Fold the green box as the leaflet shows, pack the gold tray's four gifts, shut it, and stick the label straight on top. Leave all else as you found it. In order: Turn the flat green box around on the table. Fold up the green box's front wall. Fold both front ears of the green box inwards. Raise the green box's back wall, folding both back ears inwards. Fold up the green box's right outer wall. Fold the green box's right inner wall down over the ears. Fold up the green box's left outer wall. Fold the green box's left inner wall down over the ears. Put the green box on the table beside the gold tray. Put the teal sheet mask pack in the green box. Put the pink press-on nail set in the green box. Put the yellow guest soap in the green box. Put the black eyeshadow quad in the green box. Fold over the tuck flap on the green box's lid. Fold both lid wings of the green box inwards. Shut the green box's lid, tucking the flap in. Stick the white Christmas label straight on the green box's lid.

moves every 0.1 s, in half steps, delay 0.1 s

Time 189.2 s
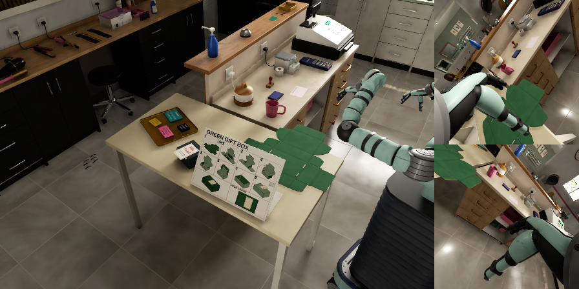C541 R751758625500600499434500575081t513490603i518589604m503590605e811664574 L657737602500600500566500425080t513510603i518411604m503410605e633724527

B507486511
B505490508
B504494505
hold
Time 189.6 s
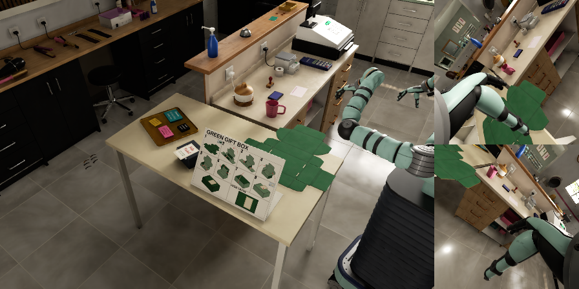C541 R749758631500600499431500573081t513490603i518589604m503590605e810664583 L656737606500600500569500427080t513510603i518411604m503410605e635724531

hold
hold
hold
hold
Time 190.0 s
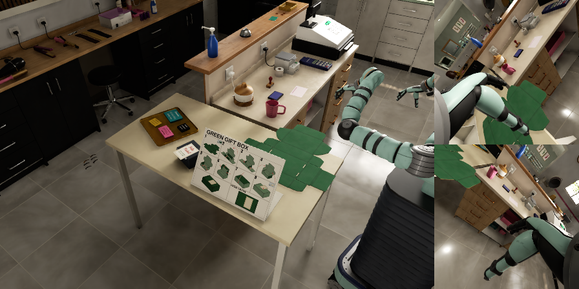C541 R749758631500600500431500573081t513490603i518589604m503590605e810664585 L655737605500600500569500427080t513510603i518411604m503410605e635724531

hold
hold
hold
hold
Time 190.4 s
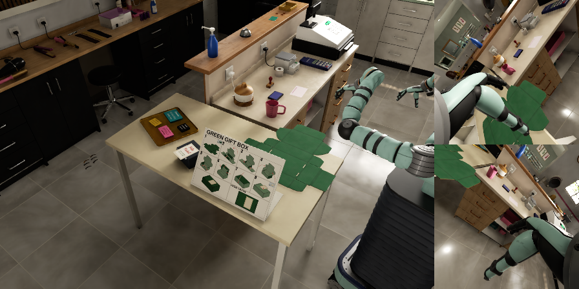C541 R749758631500600499431500573081t513490603i518589604m503590605e810664585 L656737606500600500569500427080t513510603i518411604m503410605e635724531

B501499500
B505492501
B513480503
B521468505
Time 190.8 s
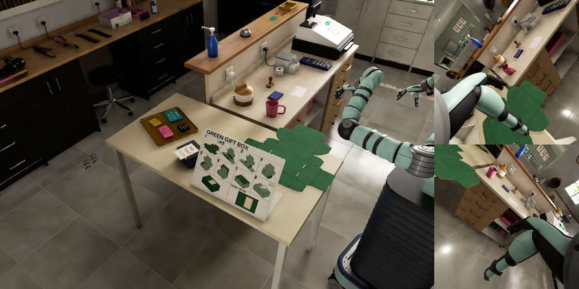C541 R749757632500600500431500572081t513490603i518589604m503590605e811664586 L655736607500600500569500428080t513510603i518411604m503410605e635724533

B526462506
B525462506
B519470505
B511484503
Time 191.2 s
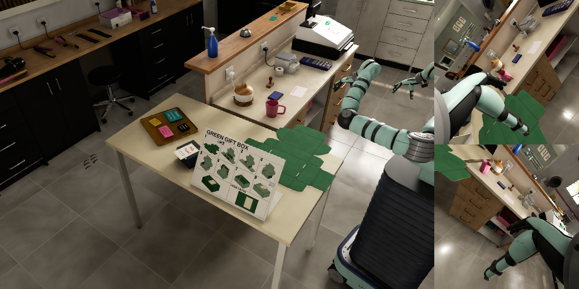C541 R751759655500600499430501571081t513490603i518589604m503590605e813664606 L659738628500600499570499429080t513510603i518411604m503410605e639724549

hold
hold
hold
hold
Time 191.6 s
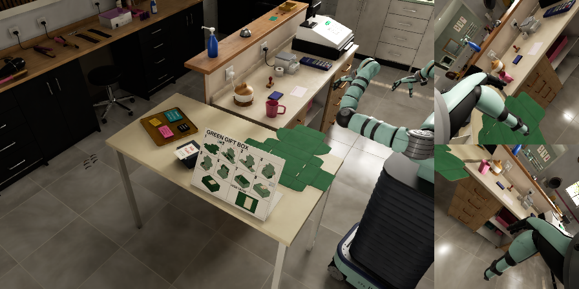C541 R751757654500600500429500571081t513490603i518589604m503590605e814663609 L658736626500600501570500429080t513510603i518411604m503410605e638724552

hold
hold
hold
hold
